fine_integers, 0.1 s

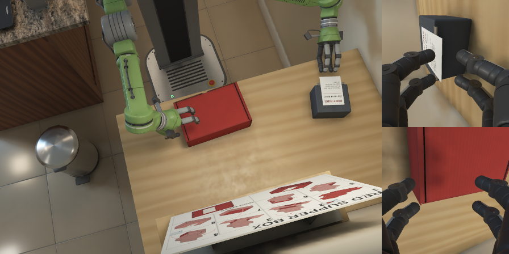R 585 -117 151, -5 47 -88, -9 88 47, 72, tips 18 -44 146, 18 44 147, -18 45 147, -18 -44 146. L 538 464 83, 86 -28 -43, -41 13 -90, 25, tips 19 21 146, 18 -20 147, -18 -20 147, -18 21 146. Base. Camera 948 -125 1253, -30 2 -95, 31 95 -8
58511,-11683,15102,1549,-30151,-7580,7216,1821,-4384,14619,1842,4432,14670,-1842,4453,14682,-1842,-4386,14649,53840,46400,8272,-13099,18002,-11435,2526,1871,2078,14624,1842,-2048,14660,-1842,-2049,14678,-1842,2088,14635,0,0,0

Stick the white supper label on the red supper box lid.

58560,-11674,15070,1546,-30143,-7588,6425,1821,-3895,14619,1842,3936,14670,-1842,3982,14681,-1842,-3890,14649,56697,45819,7840,-13103,18002,-11418,2559,1870,2084,14623,1842,-2146,14679,-1842,-2080,14687,-1842,2117,14643,-2,-2,2
